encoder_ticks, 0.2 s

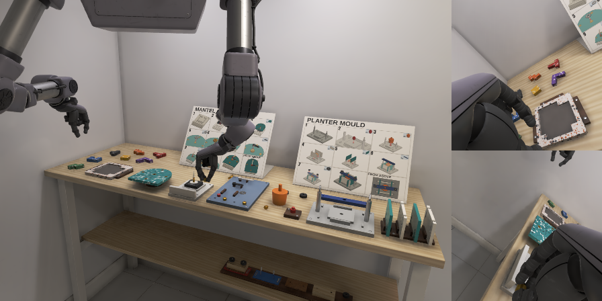R joints -38 -2 115 41 -62 -78, 184 -144 102, 4 9 -99, 48 87 10, 5, tips 15 34 125, 21 55 126, 5 53 126, -12 41 58, -27 39 53. L joints -28 24 122 24 -47 -3, 361 320 222, 13 -4 -99, -96 26 -14, 12, tips 15 -27 124, 22 -65 125, 5 -43 74, -11 -40 66, -27 -38 59. Torso joints 790. Base. Camera -863 -114 511, 95 -9 -28, -9 -100 2
1618,2025,3362,2517,1337,1166,5,15,34,125,21,55,126,5,53,126,-12,41,58,-27,39,53,1733,2325,3437,2318,1510,2012,12,15,-27,124,22,-65,125,5,-43,74,-11,-40,66,-27,-38,59,790,0,0,2048

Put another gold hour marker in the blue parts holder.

1613,2024,3381,2514,1325,1176,0,16,44,122,21,51,125,5,48,124,-12,42,58,-27,38,53,1733,2325,3437,2318,1510,2012,12,15,-27,124,21,-66,125,5,-43,74,-11,-40,65,-27,-38,59,790,0,0,2048
